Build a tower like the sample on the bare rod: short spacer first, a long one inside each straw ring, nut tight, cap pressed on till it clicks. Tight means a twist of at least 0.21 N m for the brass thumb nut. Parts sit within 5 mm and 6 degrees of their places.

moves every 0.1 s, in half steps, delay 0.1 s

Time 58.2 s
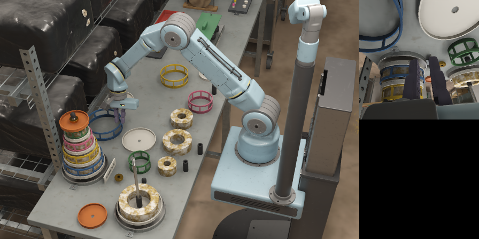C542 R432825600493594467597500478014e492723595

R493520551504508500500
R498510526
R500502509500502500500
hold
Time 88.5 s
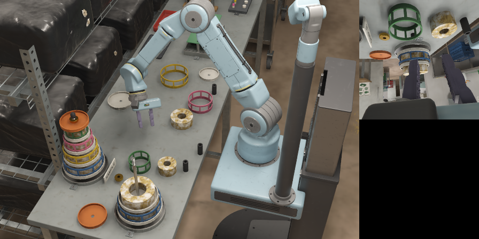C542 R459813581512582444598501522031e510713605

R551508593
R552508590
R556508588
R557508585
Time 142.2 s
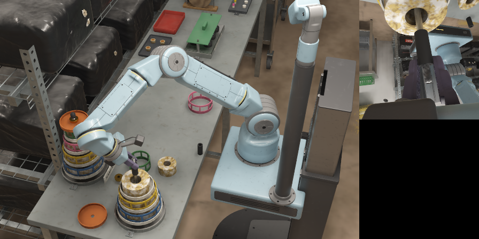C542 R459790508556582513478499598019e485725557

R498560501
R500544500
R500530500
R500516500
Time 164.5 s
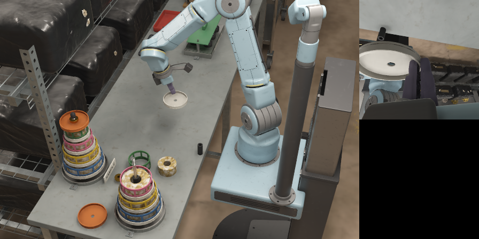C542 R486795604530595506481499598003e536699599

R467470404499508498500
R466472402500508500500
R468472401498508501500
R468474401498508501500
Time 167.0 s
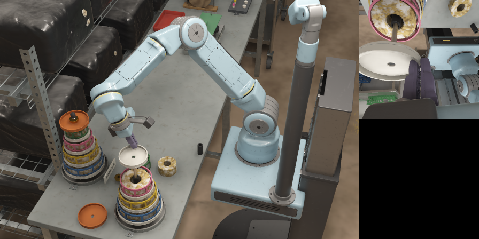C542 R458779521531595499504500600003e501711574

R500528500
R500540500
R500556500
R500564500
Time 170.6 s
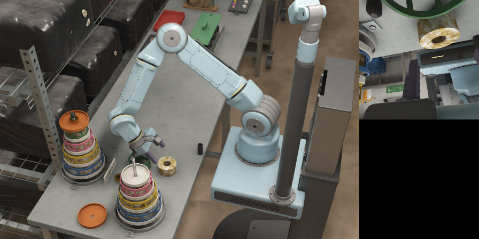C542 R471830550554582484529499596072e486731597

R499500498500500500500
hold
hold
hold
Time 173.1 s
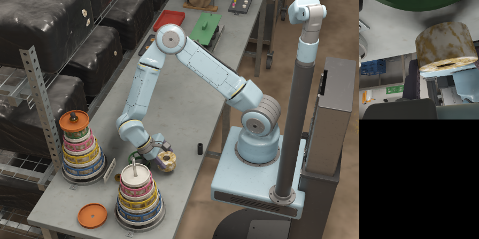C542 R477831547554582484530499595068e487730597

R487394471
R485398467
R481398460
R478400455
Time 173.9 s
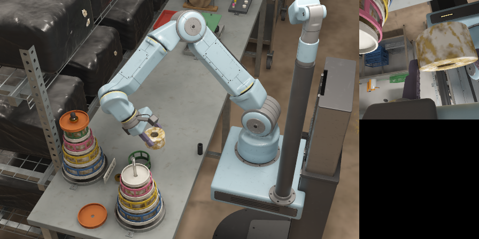C542 R469786531554582484530499595068e500713586

R461440419
R456462413
R458482412
R464496428e458540450
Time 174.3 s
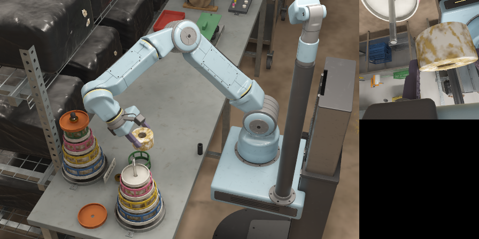C542 R461772514554582484529499596068e494716574

R476502450e468532465
R486504474
R495502491
R500500500
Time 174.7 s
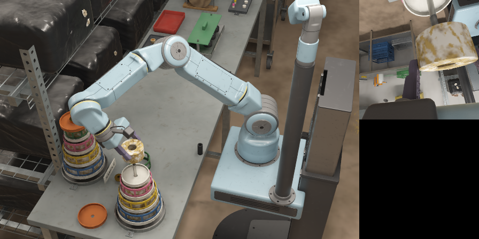C542 R455772502555582484530499596068e487723565

hold
R500502500
R500514500
R500530500
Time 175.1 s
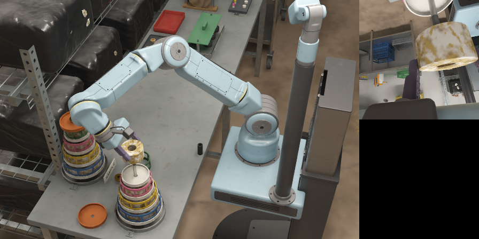C542 R455772502554582483530500595068e487723565

R498546501
R500558500
R500560500
R501560502
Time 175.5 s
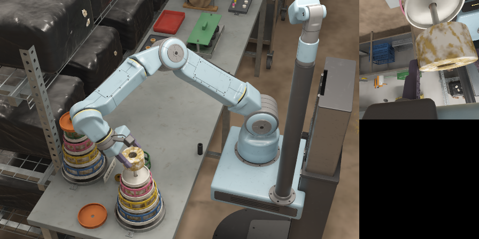C542 R455782502555582483530500595068e485725566

R501548502
R500534500
R500524500e491512505
R500516500e492510506
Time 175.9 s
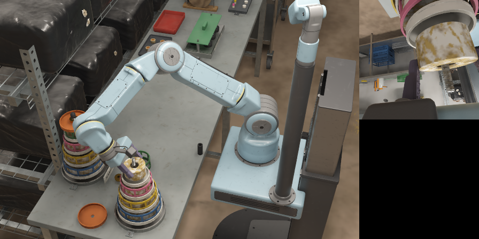C542 R455792502554582483530500596068e482729566

hold
hold
hold
R499500498500500500510
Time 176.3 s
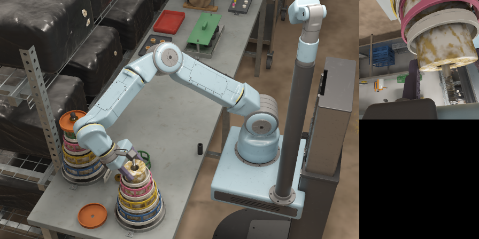C542 R455794502554582483530500595068e481730567

R498500496
hold
hold
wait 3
R500482500
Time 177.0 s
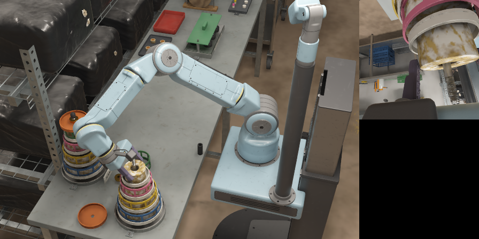C542 R455794501554582483530500595072e481730567

R503464501
R510460502
R520466503
R548474509499500498500
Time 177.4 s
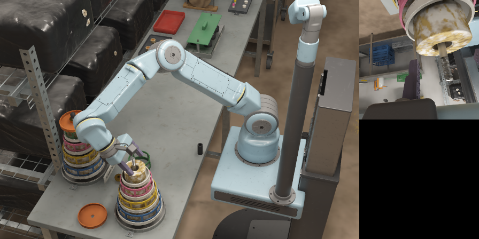C542 R457788502554582483530500595072e483727566

R573480518498500496460
R587490531499500494460
R591502543498500492460e552456547
R588514555498500492466e550464552
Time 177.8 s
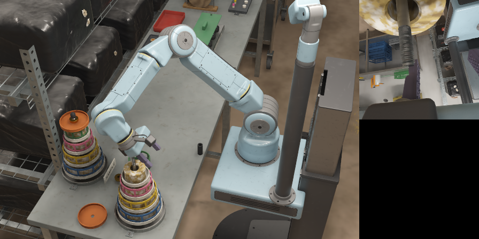C542 R473785507557580483530500595059e492718572

R582524565498500492500
R570534572498500492500
R557542578498500492500
R546550582497500490500
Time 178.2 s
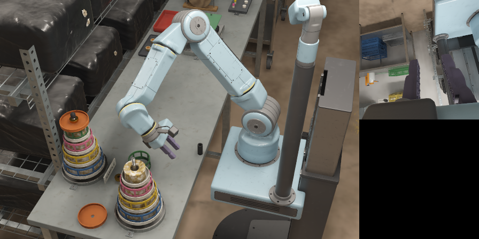C542 R490791521561577481530500595031e503711583

R536554585498498492500e504510554
R527558585498498492500
R521560586498500492500
R514562586498500492500
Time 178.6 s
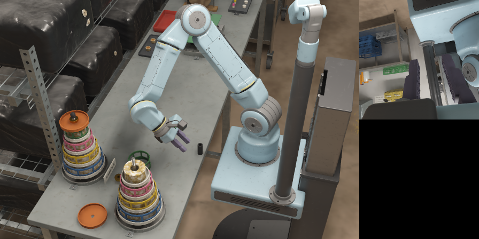C542 R497803540566572480530500595031e505712594

R509560586499500494500
R505562586499500494500
R504560584498500492500e485546558
R507560585498500492500e488548558
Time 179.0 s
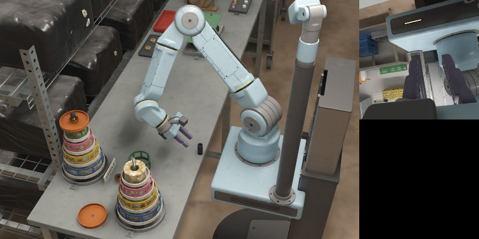C542 R499817559570568478530500595031e502719606

R509554581499498494500e493540551
R511542564
R513528545501500497500
R510512524
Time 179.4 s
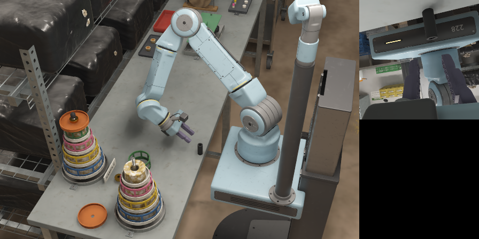C542 R501827575573565477530500595031e500729617

hold
R500500500
hold
R502502499
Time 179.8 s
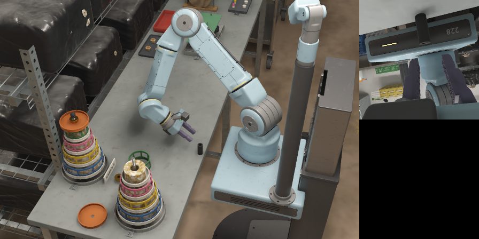C542 R502828577573564477530499595031e501729619

R515506494
R530510489
R535518488
R530522489
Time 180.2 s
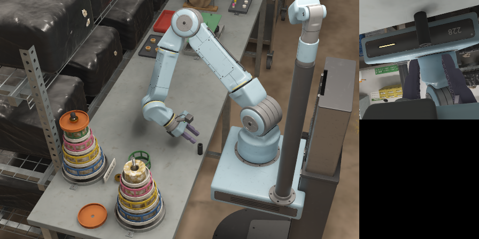C542 R507830575573564477530499595031e500729619

R519524492
R508522498
R502520504
R500518504
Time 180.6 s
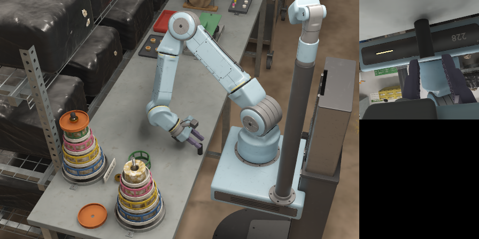C542 R510835574573564477530499595031e498733619

hold
hold
R500500500
hold
R500500500500500500482
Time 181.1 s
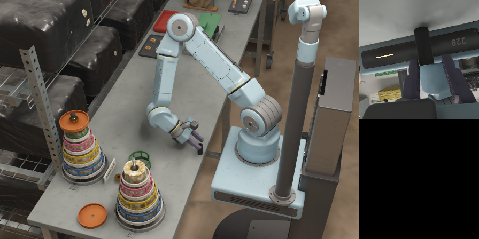C542 R510837574573564477530499595031e497734620

hold
hold
hold
hold
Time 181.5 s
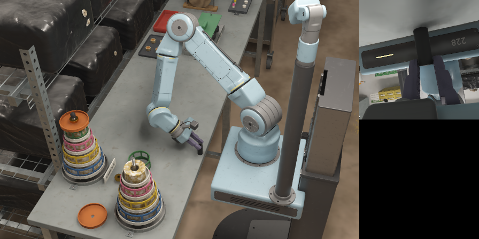C542 R510837574573564477530499595019e497734620

hold
R500496500500500500490e506500506
R500478500
R496454497
R484430483500502500500
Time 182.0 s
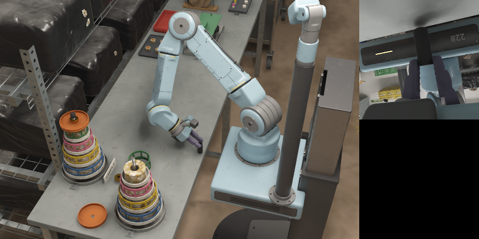C542 R510834574573564477530499595019e498733620

R472418472500506500500
R461418460500508500500e528454472
R452424448497508499500
R444428441497508499500
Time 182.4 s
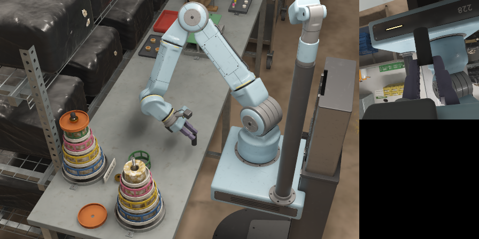C542 R503816567572565475534499594019e506721614

R441434441500508500500
R440438439500508500500
R437440436499508498500
R436442434499508498500e478502471
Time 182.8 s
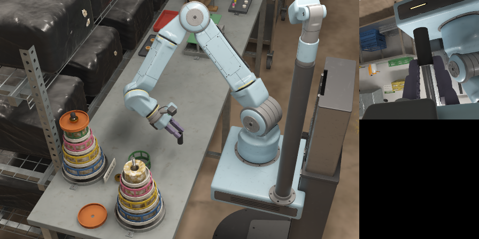C542 R490802554570565471539499592019e506716606

R436446434498508501500e476506472
R436446434498508501500e474508468
R438446434500508500500e470510464
R436448434500508500500
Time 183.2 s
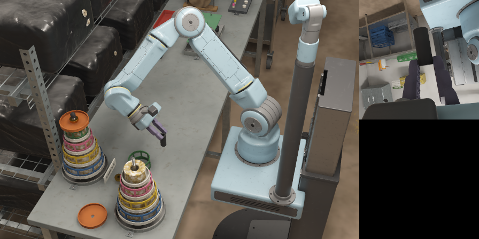C542 R476789540568565466544499590019e500717599

R435448433500508500500
R436450434500508500500
R436450434498508501500
R439452437498508501500
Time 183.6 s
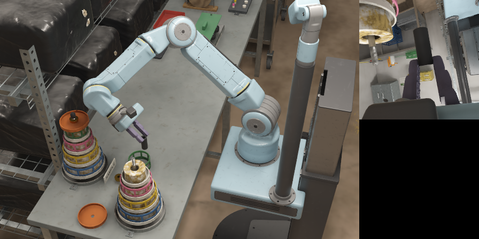C542 R462777525566565463550499587019e493720589

R441454441500508500500
R454466452
R467478468
R484488483
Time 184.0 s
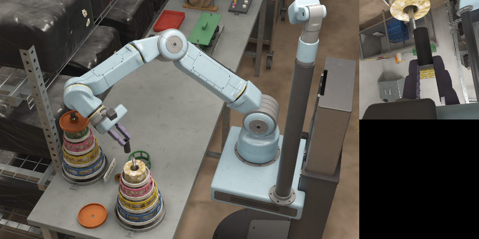C542 R451769513565565460553499585019e486726579

hold
R500500500
hold
R504500498
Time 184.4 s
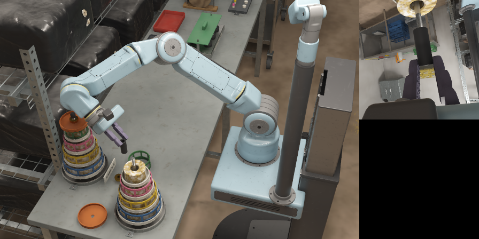C542 R449768512565565460553500585019e484727577

R518500491499502498500
R531502481
R532504479
R525508482
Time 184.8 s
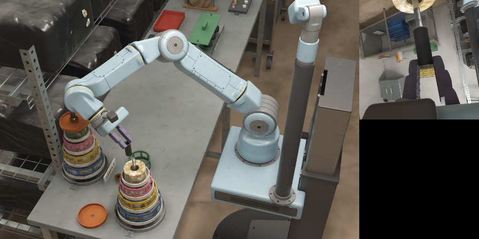C542 R454768509565564459554499584019e486725577

R512510493
R504510498
R500512500
R500516500
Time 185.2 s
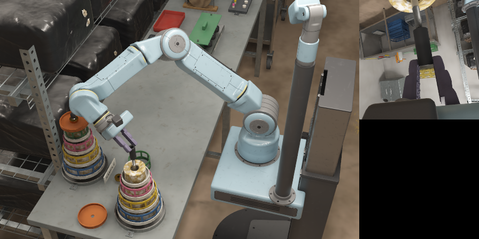C542 R456770508565564459554499584019e487723576

R500526500
R500538500
R500552500
R500562500
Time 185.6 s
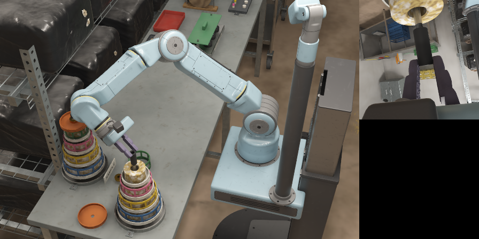C542 R456777508565564459554499584019e486725577

R500558500
R500544500
R501530502
R500520500
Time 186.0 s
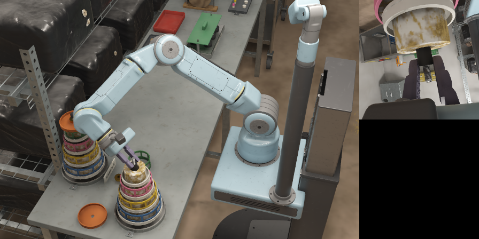C542 R456788508565564459554499584019e483729577

hold
R500502500
hold
hold
R499500498500500500510
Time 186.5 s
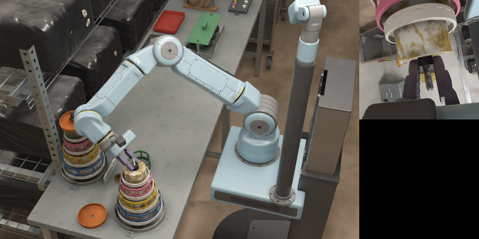C542 R456790508565564459554500584019e482730577

R498500496500500500507
hold
hold
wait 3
R489492508
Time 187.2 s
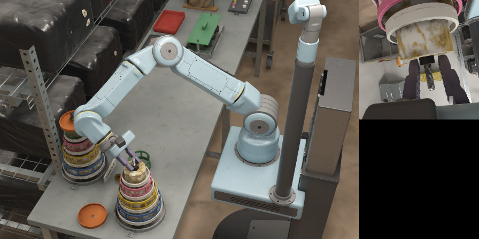C542 R456790507565564459554499584026e482730576

R476488524
R465498550503500505500
R460514573507500512488
R465530589511500517500
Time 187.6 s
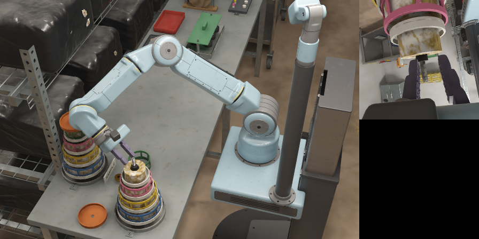C542 R450789515563567460554500584026e482730578

R476542596513498520500
R489550599513498520500e522488545
R499556596513500520500e525486548
R510562592514500522500e529480541
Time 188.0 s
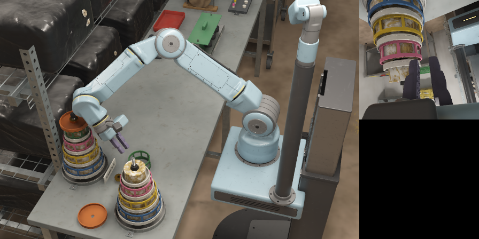C542 R446799536553578467553500585014e485729587

R519564587514500522500e530478536
R523566583514500522500e529482534
R526570579514500522500
R530570574513500520500
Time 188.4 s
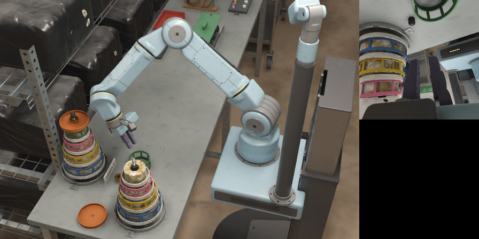C542 R450814555538589476553500585014e491725596

R529566568512500518500
R523556556510500515500
R513540538506500508500
R506520520504500503500
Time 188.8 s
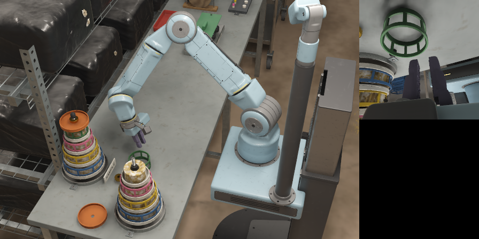C542 R456827569527595483553500585014e495723601

R501506506
R500500500
hold
hold
hold
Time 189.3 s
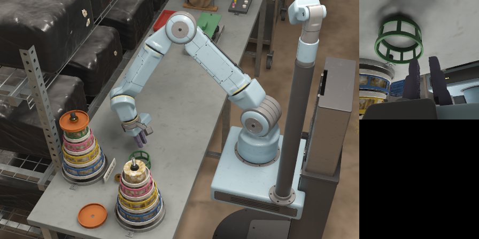C542 R456829570527595484553500585014e495723602

R507514496
R511528492
R508532494501500502500
R505528497
R505524502
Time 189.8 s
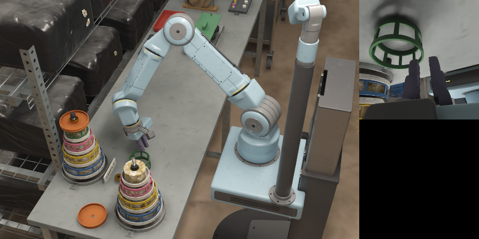C542 R458835569526595484553500585014e493726601

R502518504
R501510502
hold
hold
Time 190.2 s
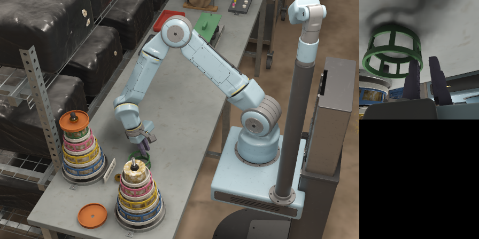C542 R458838570526595484553500585014e491727602

hold
R500500500500500500486
hold
hold
hold
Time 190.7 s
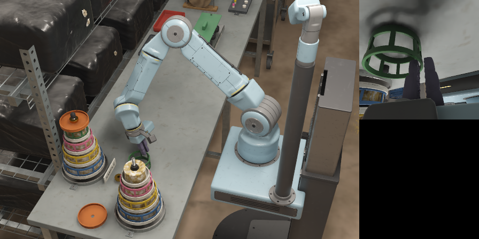C542 R458838570526595484553500585003e491727602

hold
hold
R500486500
R500462500e520480503
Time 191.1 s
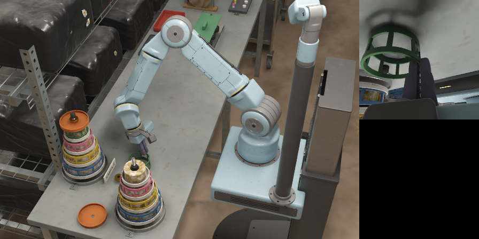C542 R458838570526595484553500585002e491727602

R499436494e533466498
R500414487
R503402476
R503398467
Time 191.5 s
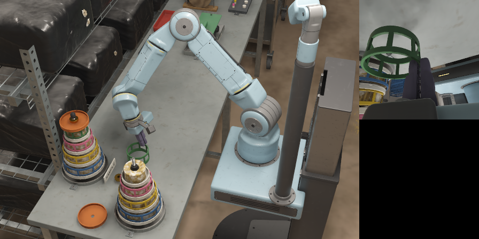C542 R458822567526595484553500585002e498720600

R503400460
R502402453
R502402449e538466469
R503408446e532472471
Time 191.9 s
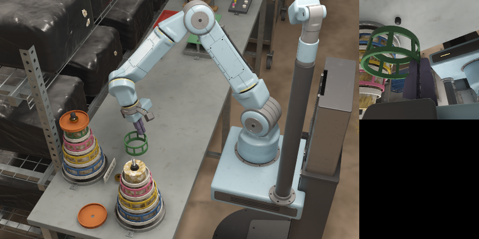C542 R459800558526595484553499585002e509709592

R504410444
R504414439
R505416432
R505420425
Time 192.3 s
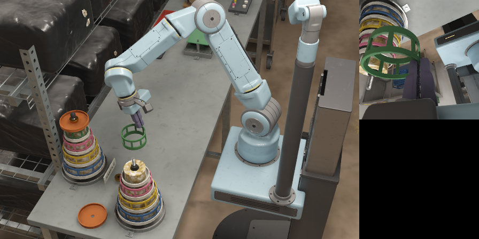C542 R460780545526595484553499585002e516703585

R505432420
R504450418
R504476423
R504506435
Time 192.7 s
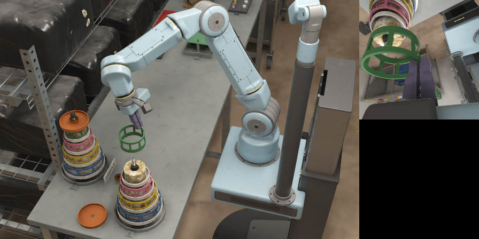C542 R461767528526595484553499585002e517701577

R502532452e474514489
R501546468e473514496
R501552481e477512499
R501548493
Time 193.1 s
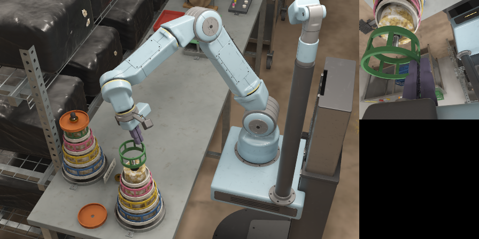C542 R462774518526595484553499585002e512704573

R500536500
R501516502
hold
hold
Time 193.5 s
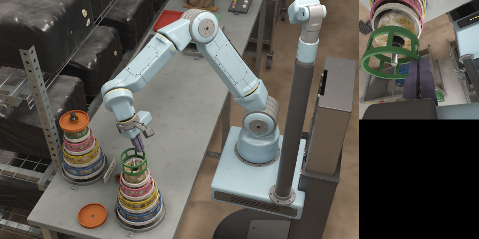C542 R462780518526595484553500585002e509705574

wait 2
R498504501
R499512503
R499520503
R500526500
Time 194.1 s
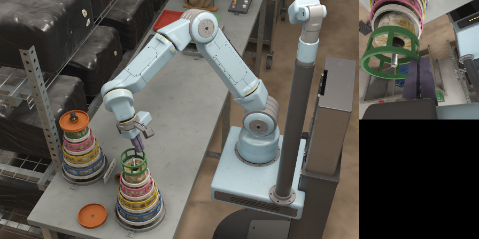C542 R462781518526595484553500585002e508705574

R500530500
R500530500
R500524500
R500518500500502500500
